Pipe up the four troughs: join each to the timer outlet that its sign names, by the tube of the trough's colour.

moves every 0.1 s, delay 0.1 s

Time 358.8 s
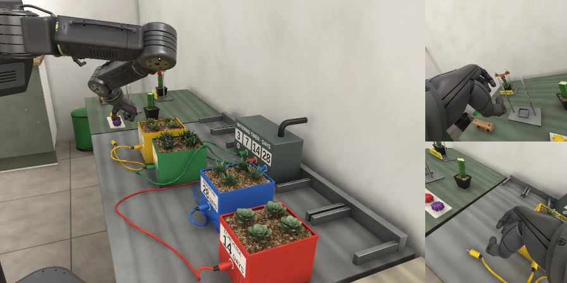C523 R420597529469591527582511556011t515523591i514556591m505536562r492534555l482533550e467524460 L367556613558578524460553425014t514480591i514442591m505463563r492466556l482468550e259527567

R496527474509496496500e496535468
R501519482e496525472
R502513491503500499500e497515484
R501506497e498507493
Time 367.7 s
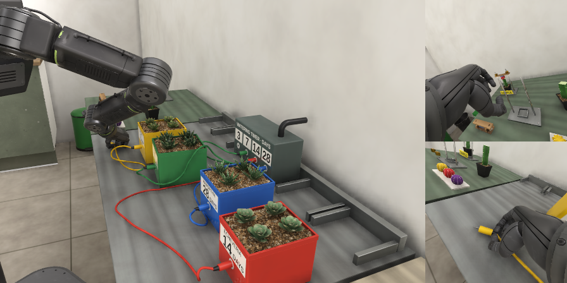C523 R413619526469590531570500571000t514529590i516544592m505537558r492534553l483533547e462544456 L367556613558578524460553425014t514480591i514442591m505463563r492466556l482468550e259526567

Rm500500497r500500498l500500498
hold
Rm500500498r500500498l500501498
hold
R500498499t502514492i502487491m500501499r499501498
R499493499500500501500t504522485i505480483l500501500e502494502
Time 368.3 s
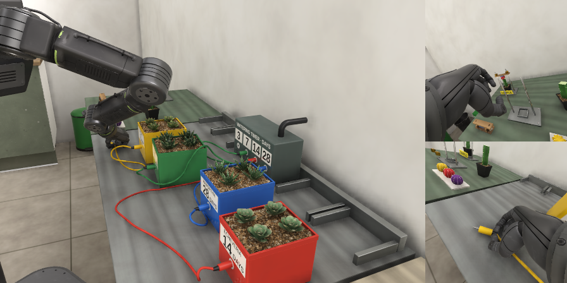C523 R413619526469590531570500571000t514529590i516544592m505537554r492534549l482534544e462544456 L367556613558578524460553425014t514480591i514442591m505463563r492466556l482468550e259526567

R498487498498500501500t505527479i506476476l500501500
R495484495494500503500r500501499
R492485492489500505500t505528479l500500499
R489487489485499508500r500501499
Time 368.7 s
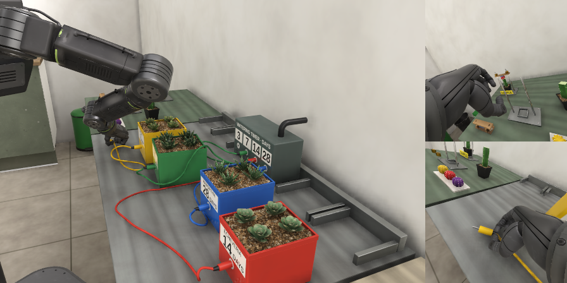C523 R412616525468590528570503571000t514530590i516543591m505537553r491535548l482535543e463541456 L367556613558578524460553425014t514480591i514442591m505463563r492466556l482468550e259526567

R487490487482498510500m500500499r500501499e505478512
R486491486481498511500t506527478
R485492485480497511500
R484492485480497511500
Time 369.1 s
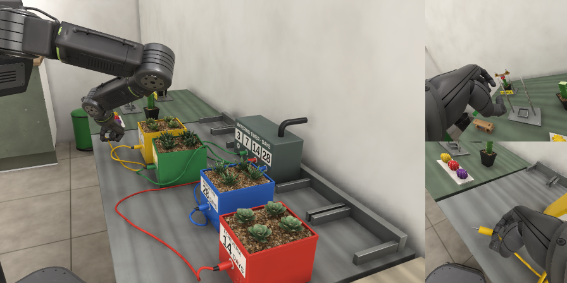C523 R408612521458590510568524569000t513530590i516543591m505537553r492536547l482535543e465534459 L367556613558578524460553425014t514480591i514442591m505463563r492466556l482468550e259527567

R484492485480496511500
R484492485480496511500e499481518
R485493485480496511500e499481518
R486493484480496512500e498482517
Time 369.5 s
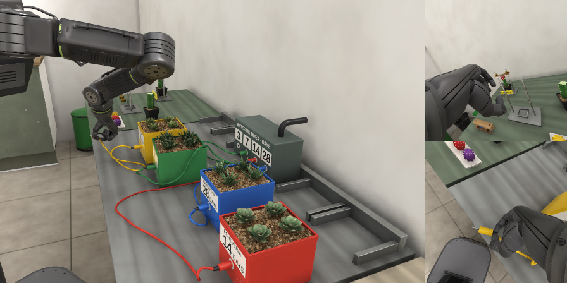C523 R402609515447584487561548563000t513530590i516543591m505537552r492536547l482535543e465528464 L367556613558578524460553425014t514480591i514442591m505463563r492466556l482468550e259527567

R487493481480496512500e499487511
R491492474481497513500e501490500
R495493464482498514500e503496487
R502493452482500515500e508503463
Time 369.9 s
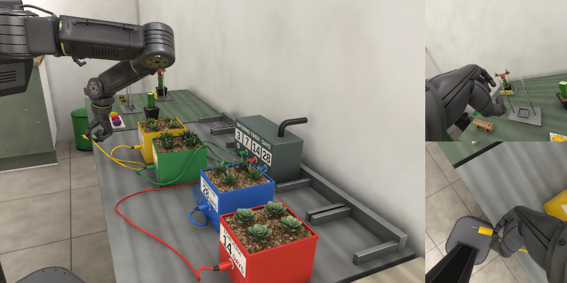C523 R397606508437570466550570551000t513530590i516543591m505537552r492536547l482535543e465523468 L367556613558578524460553425014t514480591i514442591m505463563r492466556l482468550e259526567

R508493442483502515500e509505446
R515492439483506513500e506508433
R521491440484509511500e502503426
R528489446485513508500
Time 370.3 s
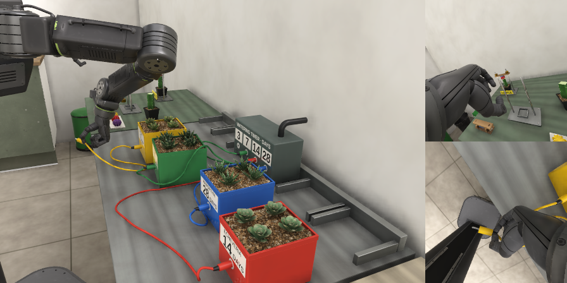C523 R399603490426550455538586534000t513530590i516543591m505537552r492536547l482535543e468524452 L367556613558578524460553425014t514480591i514442591m505463563r492466556l482468550e259526567

R534487454488516504500
R538482470493518497500
R539479485497518492500
R535479497500515489500
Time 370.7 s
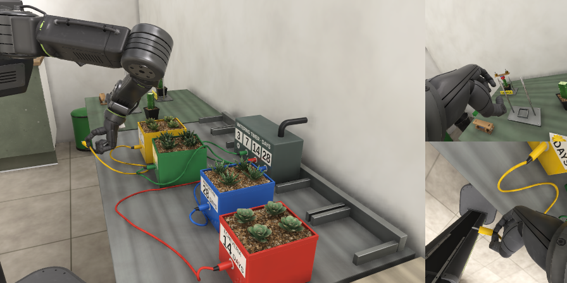C523 R410598474416540463537592515000t513530590i516543591m505537552r492536547l482535543e466522426 L367556613558578524460553425014t514480591i514442591m505463563r492466556l482468550e259527567

R529483502501511489500
R520488504501507491500
R513492503501505494500
hold
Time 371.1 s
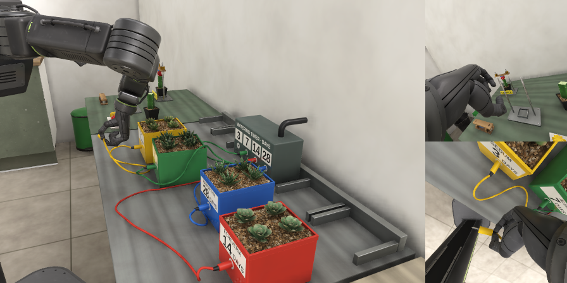C523 R421592475417550477550586509000t513530590i516543591m505537552r492536547l482535543e462519414 L367556613558578524460553425014t514480591i514442591m505463563r492466556l482468550e259527567

R502498500
R500499499
R500499499
hold
hold
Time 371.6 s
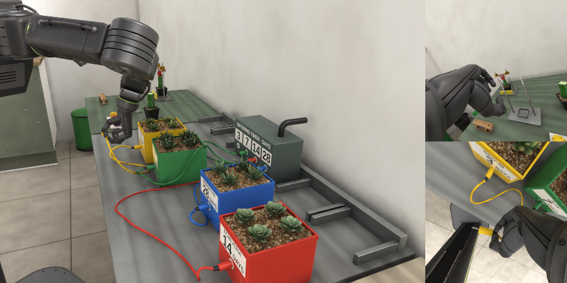C523 R423591475417552479552585508000t513530590i516543591m505537552r492536547l482535543e461519413 L367556613558578524460553425014t514480591i514442591m505463563r492466556l482468550e259527567

R502498500501502499500
R504497502501505499500
R509495504502509498500
R513493506503512498500
R518491508505516497500
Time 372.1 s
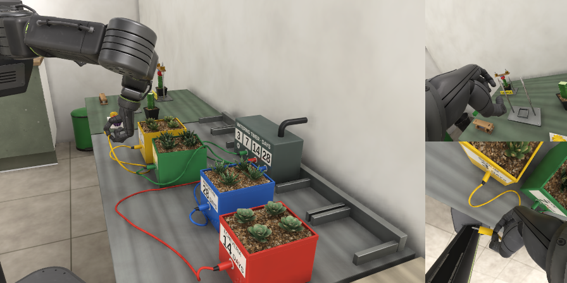C523 R425590476417554486554584506000t513530590i516543591m505537552r492536547l482535543e460518412 L367556613558578524460553425014t514480591i514442591m505463563r492466556l482468550e259527567

R521489510506520497500
R523488512507522496500
R526487513507523495500
R530485514505523495500
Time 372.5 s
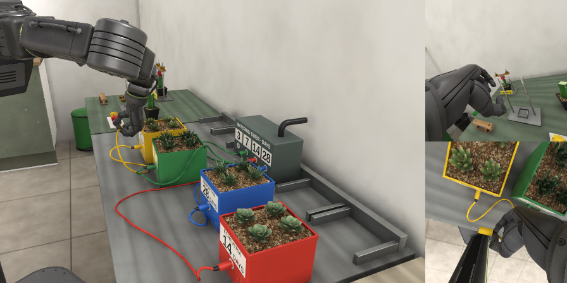C523 R432586481419557509557582498000t513530590i516543591m505537552r492536547l482535543e457518405 L367556613558578524460553425014t514480591i514442591m505463563r492466556l482468550e259527567

R536482515504523495500
R544479518501523495500
R550477520499522494500
R556480522498521492500
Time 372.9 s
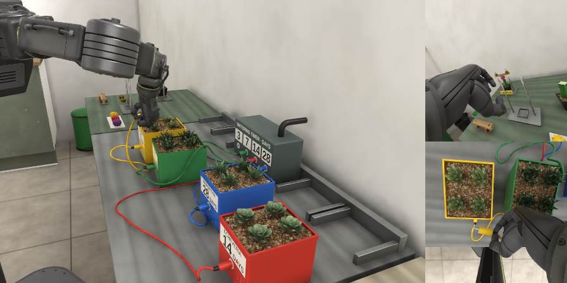C523 R446580488428561533560579485000t513530590i516543591m505537552r492536547l482535543e455518402 L367556613558578524460553425014t514480591i514442591m505463563r492466556l482468550e259527567

R559486522497521490500
R560494522497520488500
R560501521497520486500e516494528
R559507520496519486500e515494530
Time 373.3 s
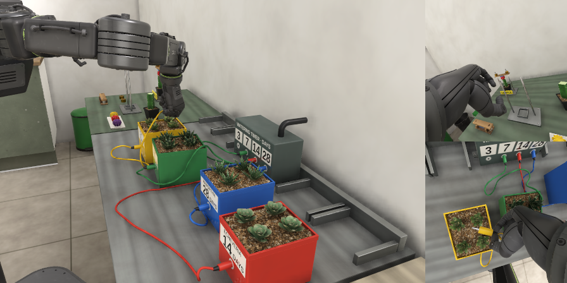C523 R467576497446570547562571467000t513530590i516543591m505537552r492536547l482535543e459516409 L367556613558578524460553425014t514480591i514442591m505463563r492466556l482468550e259527567

R558511517496520487500e515493533 Le501499501
R554517511495521489500
R550522504495523491500
R546527497496523494500
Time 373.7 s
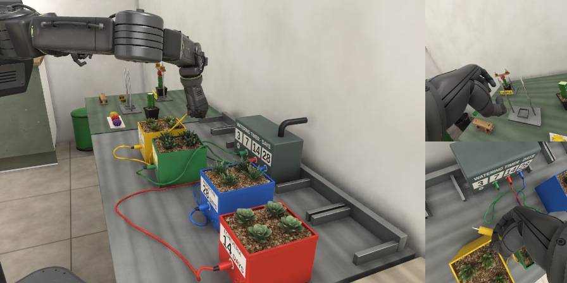C523 R488581503468578553561560448000t513530590i516543591m505537552r492536547l482535543e464514420 L367556613558578524460553425014t514480591i514442591m505463563r492466556l482468550e259526567

R542530493496524497500
R539531492497524498500
R534531492496524498500
R525529494496523497500
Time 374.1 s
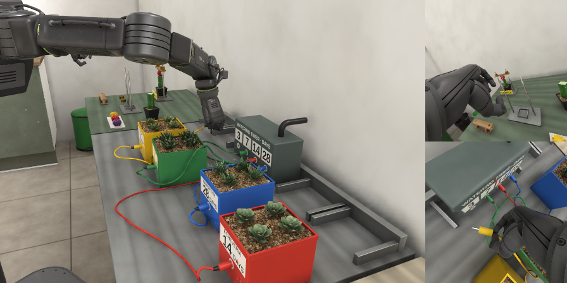C523 R504591501487581557545556430000t513530590i516543591m505537552r492536547l482535543e467516429 L367556613558578524460553425014t514480591i514442591m505463563r492466556l482468550e259526567

R514527496495523496500
R502525498494523495500
R493523500493523495500
R490522501493520496500e502505526
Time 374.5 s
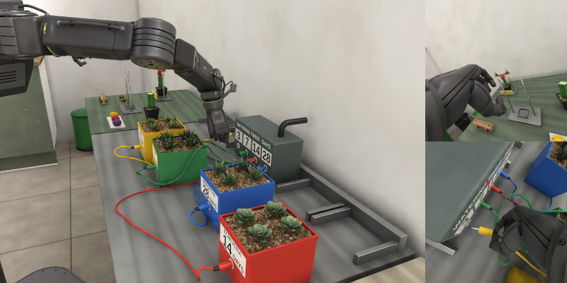C523 R510601500506585553526550417000t513530590i516543591m505537552r492536547l482535543e468519437 L367556613558578524460553425014t514480591i514442591m505463563r492466556l482468550e259526567

R490522502494516497500
R495520502496511498500
R498518501
R499512500
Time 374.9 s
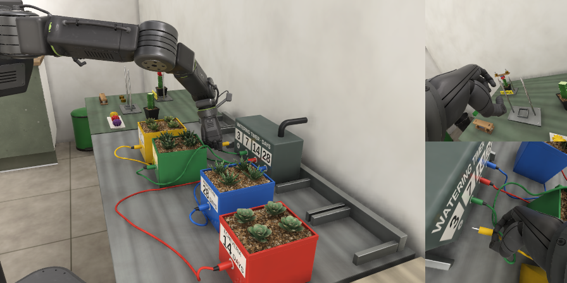C523 R508609501518588545511543411000t513530590i516543591m505537552r492536547l482535543e468521445 L367556613558578524460553425014t514480591i514442591m505463563r492466556l482468550e259526567

hold
R499501499
hold
hold
R504500501500501501500
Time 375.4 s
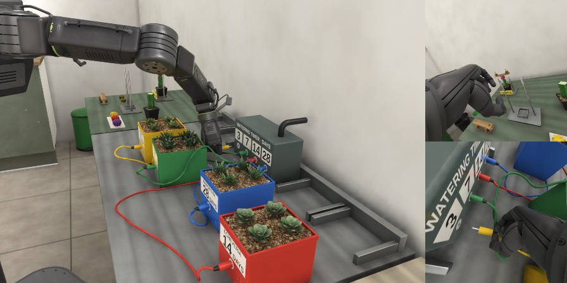C523 R507611501518588544511543410000t513530590i516543591m505537552r492536547l482535543e468523447 L367556613558578524460553425014t514480591i514442591m505463563r492466556l482468550e259526567

R508500503
R509500503500502501500
R508499503499501501500
R506499502
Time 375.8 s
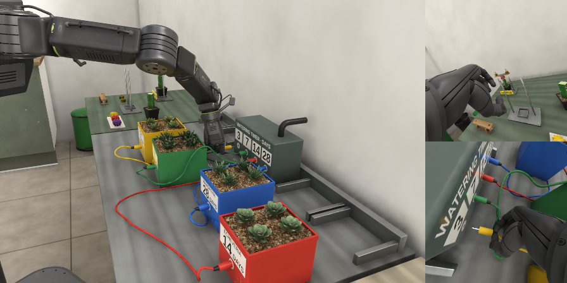C523 R510611502518588544509543410000t513531590i516543591m505537552r492536547l482535543e468524449 L367556613558578524460553425014t514480591i514442591m505463563r492466556l482468550e259526567

R506499502
R506499501
R506499501
R505500501
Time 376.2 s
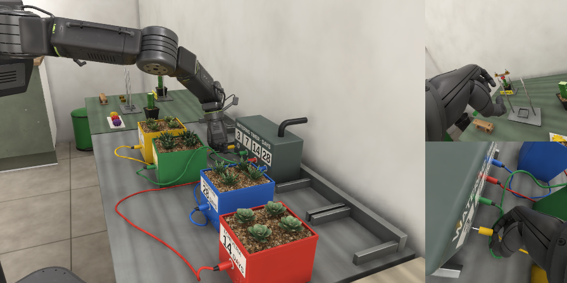C523 R512611503517589543508542410000t513531590i516543591m505537552r492536547l482535543e468524451 L367556613558578524460553425014t514480591i514442591m505463563r492466556l482468550e259526567

R504500501
R503500501500501500500
R503499501
R503499500501500500500
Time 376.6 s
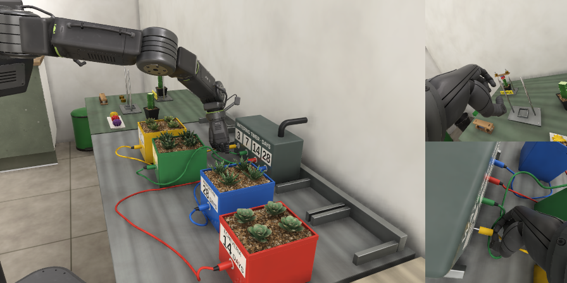C523 R514611504518589543508542410000t513531590i516543591m505537552r492536547l482535543e468525453 L367556613558578524460553425014t514480591i514442591m505463563r492466556l482468550e259526567

R503499500501498499500
R503500499502493497500
R502500499502487494500
R501499499503483493500
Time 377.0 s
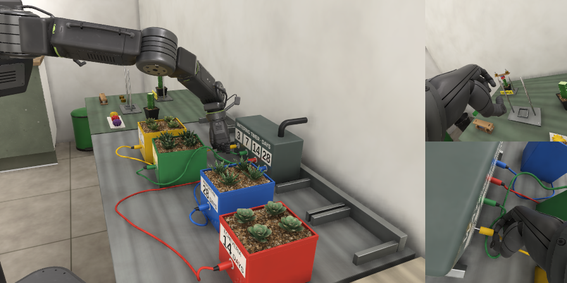C523 R514611504518588545512543411000t512531590i516543591m505537552r492536547l482535543e468525452 L367556613558578524460553425014t514480591i514442591m505463563r492466556l482468550e259526567

R501499500503483493500
hold
R501499501501496498500
hold
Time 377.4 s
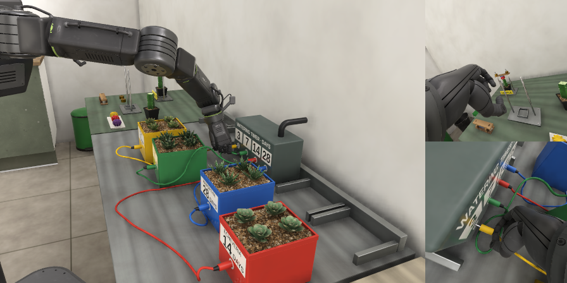C523 R514611504516585550529544415000t513531590i516544591m505537552r492536547l482535543e468524447 L367556613558578524460553425014t514480591i514442591m505463563r492466556l482468550e259526567

R502499501
hold
hold
hold
R505499503500501501500
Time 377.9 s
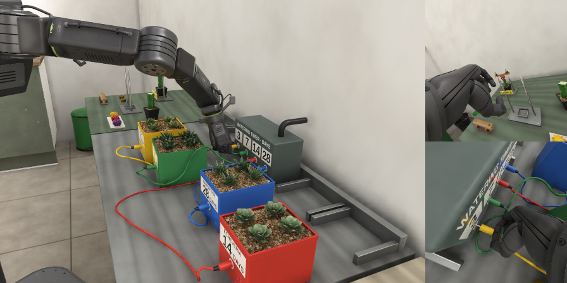C523 R514611504516585549528544415000t513531590i516544591m505537552r492536547l482535543e468524448 L367556613558578524460553425014t514480591i514442591m505463563r492466556l482468550e259526567

R507498504500503502500
R509498506499505502500
R509498506499505502500
R510498506499504502500
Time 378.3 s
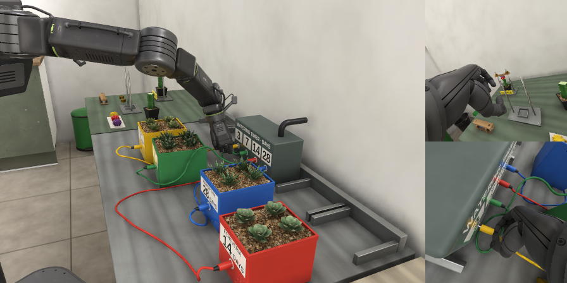C523 R515611504517586548525544413000t512532590i516544591m505537552r492536547l482535543e468525450 L367556613558578524460553425014t514480591i514442591m505463563r492466556l482468550e259526567

R511498506500504502500
R510499506500503502500
R509499505500502501500
hold
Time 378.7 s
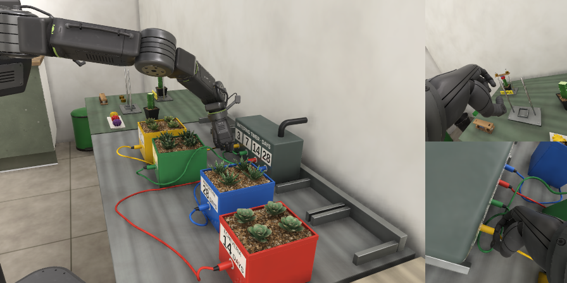C523 R516611505517587546518543412000t512533589i516546591m505537552r492536547l482535543e467526454 L366556613559578524460553425014t514480591i514442591m505463563r492466556l482468550e259526567

hold
R507500502501497497500t507523481
R504501499502494495500e501493491
R501502497504491491500
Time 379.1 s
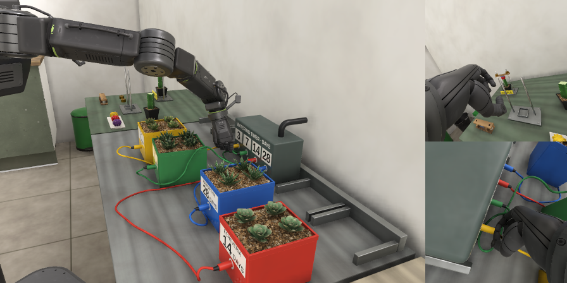C523 R516611506518587546518543411000t512534589i516547591m505537552r492536547l482535543e467526454 L366556612559577524461553425014t514480591i514442591m505463563r492466556l482468550e259526567

R499502496504490490500
R498502497503493492500e500500483
R498501497502496496500
hold
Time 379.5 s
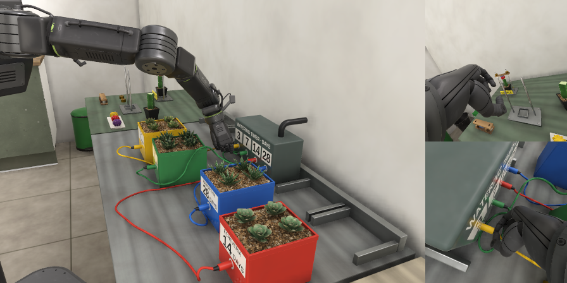C523 R516611505522583551531544415000t513534589i516546591m505537552r492536547l482535543e468524449 L367556613558578524460553425014t514480591i514442591m505463563r492466556l482468550e259526567

hold
R499500498
hold
hold
R499500498t506521485i506476481m500500501r500500501l500500501
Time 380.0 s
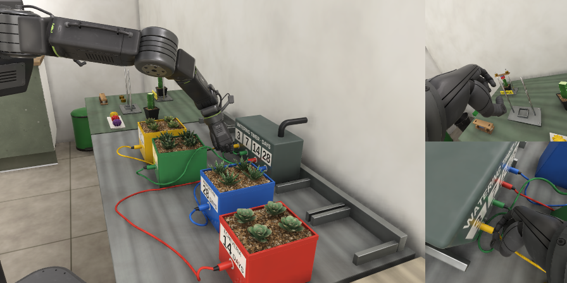C523 R516611505523583552532544416000t513533589i516546591m505537552r492536547l482535543e468525447 L367556613558578524460553425014t514480591i514442591m505463563r492466556l482468550e259526567

R499500499t503508495i502491493m500499504r500500503
R499499499500500500500t499488501i498513500m500499507r500498507l500499504
Rt498480502i497522500m500500507r500499505l501498506
Rt497478501i496525500m500500505
R498498498t499484500i497522499m500500504r500500502
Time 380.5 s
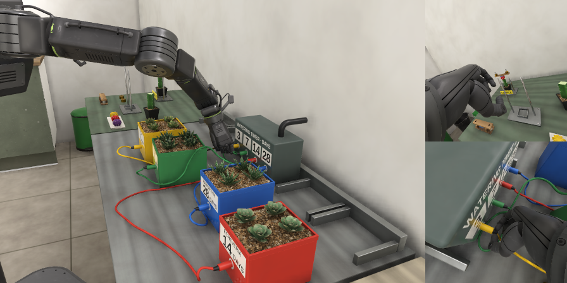C523 R516611505523583552532544416007t513525590i515553591m505536559r492534552l482533546e468525447 L367556613558578524460553425014t514480591i514442591m505463563r492466556l482468550e259526567

R494497494t501494499i498515498
R489494492i499510498l500500501
R481490489r500500501
R476485489t500501500i499502499e498501472
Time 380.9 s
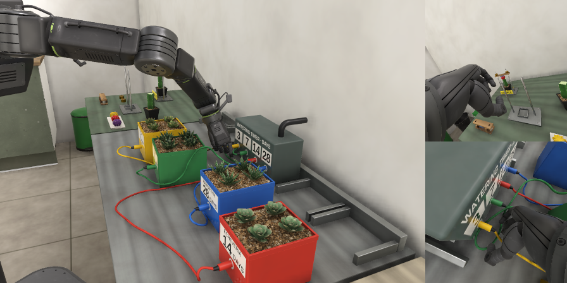C523 R514610505523583551532544416032t513510591i512574590m505536562r492534554l482533549e468524446 L367556613558578524460553425014t514480591i514442591m505463563r492466556l482468550e259526567

R481476492500498501500i500496501e498501474
R491468496500495502500i501492502
R499455499501492504500i501492502
R500446500502491505500
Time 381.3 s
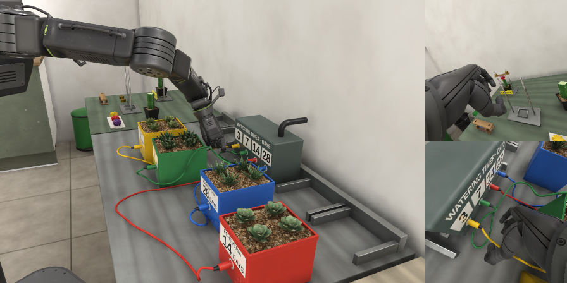C523 R508603502521583552533544416031t513511591i512573590m505536562r492534555l482533550e468523437 L367556612558578524460553425014t514480591i514442591m505463563r492466556l482468550e259526567

R497438499503491505500
R493436498504492504500
R491441498504493503500
R491449498504494502500
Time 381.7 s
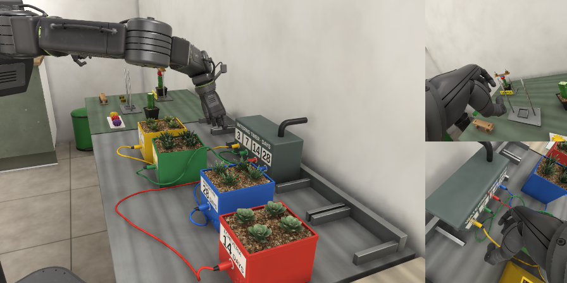C523 R507583502511582556539548422028t513511591i513568592m505536562r492534555l482533550e467517428 L367556613558578524460553425014t514480591i514442591m505463563r492466556l482468550e259526567

R493461499503496502500
R495472499503497501500
R497485499
hold
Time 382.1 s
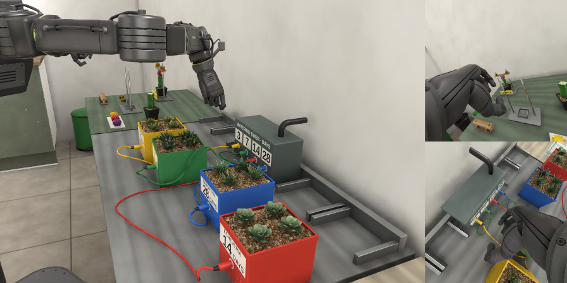C523 R504568502506580560542552426028t513511591i513568592m505536562r492534555l482533550e465515423 L367556613558578524460553425014t514480591i514442591m505463563r492466556l482468550e259526567

hold
hold
hold
hold
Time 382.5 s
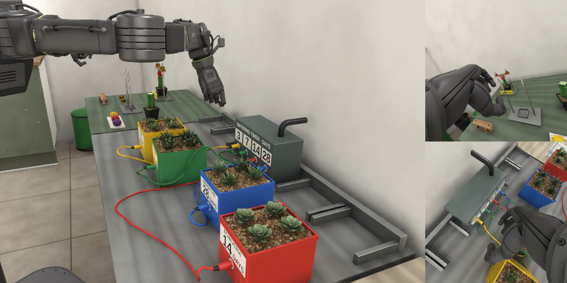C523 R504566502505580560543553427028t513511591i513568592m505536562r492534555l482533550e465514422 L367556613558578524460553425014t514480591i514442591m505463563r492466556l482468550e259526567

hold
hold
hold
hold
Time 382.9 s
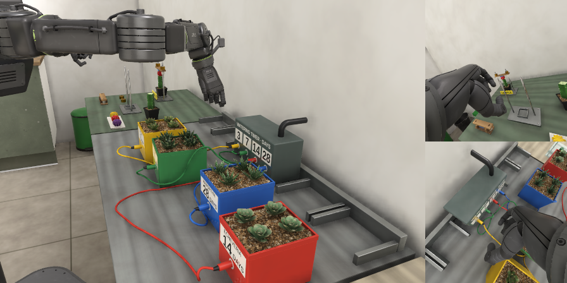C523 R504566502505580560543553427028t513511591i513568592m505536562r492534555l482533550e465514422 L367556613558578524460553425014t514480591i514442591m505463563r492466556l482468550e259526567

hold
hold
hold
hold
